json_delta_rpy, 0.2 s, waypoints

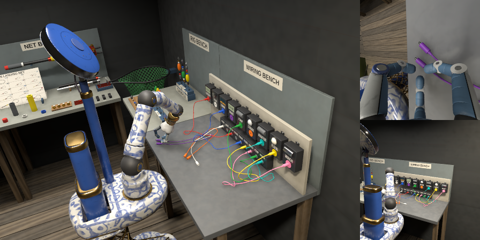R 319 361 862, -44 30 -85, 70 -47 -53, 20, tips 0 -18 132, 15 9 132, -16 9 133. Base. Camera -93 -1289 1930, 28 83 -49, 92 -37 -10

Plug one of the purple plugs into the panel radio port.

{"arm": {"position": {"x": 0.1, "y": 0.1, "z": -2.3}, "rotation": {"roll": 0.0, "pitch": -0.1, "yaw": 0.1}, "grip": 0.15, "thumb": {"thumb_x": 0.0, "thumb_y": 0.5, "thumb_z": 0.4}, "index": {"index_x": 0.7, "index_y": 0.5, "index_z": 0.2}, "middle": {"middle_x": 0.1, "middle_y": -0.1, "middle_z": 0.1}}}
